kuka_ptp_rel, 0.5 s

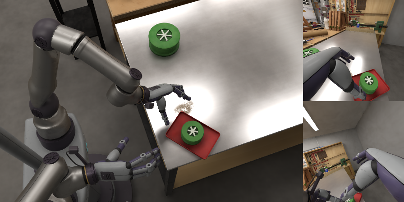R joints -57 -8 142 62 -59 -2, 377 -75 298, 71 61 -34, 70 -58 41, 106, tips 16 -12 136, 28 115 137, 6 116 138, -18 116 134. L joints -26 17 108 101 -39 -47, 525 92 160, 44 -41 -80, -71 -70 -3, 106, tips 17 10 136, 28 -113 138, 6 -114 138, -17 -114 134. Camera 394 -355 1222, 4 42 -91, 99 -14 -2

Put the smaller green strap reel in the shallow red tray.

END
